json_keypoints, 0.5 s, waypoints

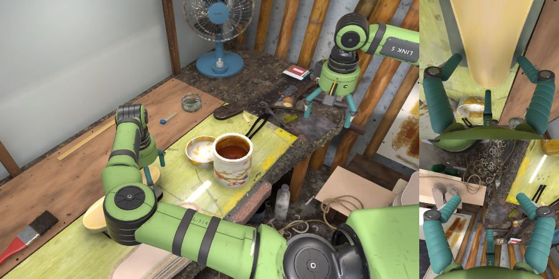R 476 26 200, 0 0 -100, 0 100 0, 102. L 458 524 33, 0 0 -100, 26 97 0, 102. Camera -149 359 754, 72 -2 -70, -7 -100 -5
{"right": {"points": [476.4, 25.8, 320.5, 476.3, -35.1, 200.4, 476.5, 86.8, 200.5]}, "left": {"points": [457.3, 524.1, 152.8, 473.2, 583.2, 32.9, 442.0, 465.2, 32.7]}}

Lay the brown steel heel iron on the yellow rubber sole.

{"right": {"points": [476.3, 25.8, 320.6, 476.3, -35.1, 200.5, 476.4, 86.9, 200.6]}, "left": {"points": [461.8, 522.1, 173.5, 476.0, 579.3, 52.4, 448.4, 460.5, 54.5]}}
